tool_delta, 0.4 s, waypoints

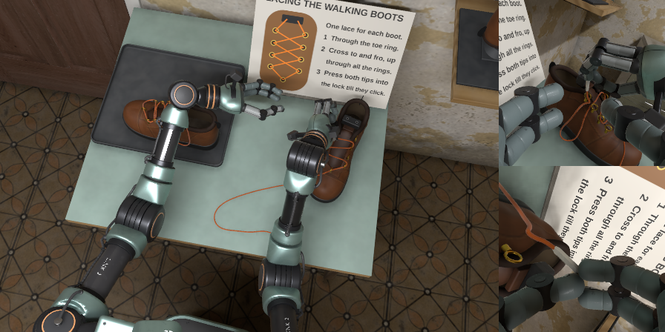R 225 1201 617, 39 52 76, -33 -70 64, 0, tips 0 -7 129, 12 6 130, -12 4 130. L 78 1158 625, 98 22 4, 11 -30 -95, 30, tips 0 24 146, 12 -23 146, -12 -23 146. Base. Camera 2144, 1 93 36, 100 -1 0

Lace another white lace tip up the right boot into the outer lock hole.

R493499482479503528500t500501499i500498499m500500500 L480523525505475495501t500500500i500499500m500500500 B500500500
